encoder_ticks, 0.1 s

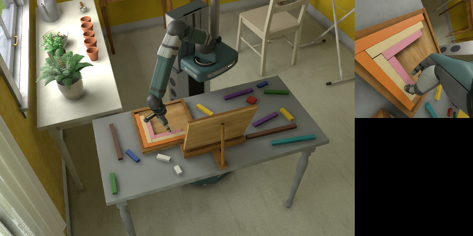R joints 71 42 104 55 120, 224 -401 830, 50 17 -85, -85 32 -43, 20, tips 15 22 124, 16 71 126, 7 43 74. Torso joints 620. Base. Camera 1311 -1060 2216, -58 39 -72, 60 80 -5
2852,2522,3230,2669,3409,20,15,22,124,16,71,126,7,43,74,620,0,0,2048

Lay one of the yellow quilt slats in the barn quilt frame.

2863,2492,3248,2699,3201,20,15,22,124,15,71,126,7,43,74,619,0,0,2048
